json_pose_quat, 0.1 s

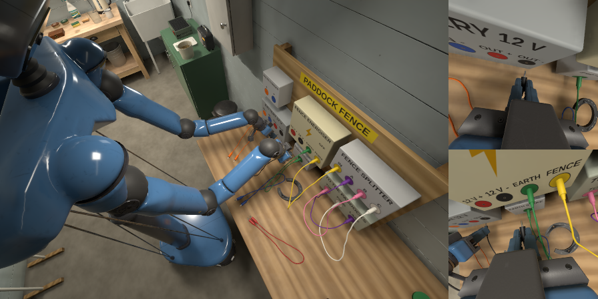R 644 -125 188, 55 14 -82, 0 -98 -17, 11. L 688 59 86, 50 -15 -85, 0 -98 17, 11. Base. Camera 278 -511 1024, 12 55 -83, 90 -42 -15
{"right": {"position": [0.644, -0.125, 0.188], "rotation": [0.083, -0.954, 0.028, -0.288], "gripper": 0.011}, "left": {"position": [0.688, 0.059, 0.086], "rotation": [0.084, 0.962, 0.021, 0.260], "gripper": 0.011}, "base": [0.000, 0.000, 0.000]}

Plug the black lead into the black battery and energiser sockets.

{"right": {"gripper": 0.000}, "left": {"position": [0.703, 0.059, 0.087], "rotation": [0.083, 0.962, 0.024, 0.261], "gripper": 0.000}}
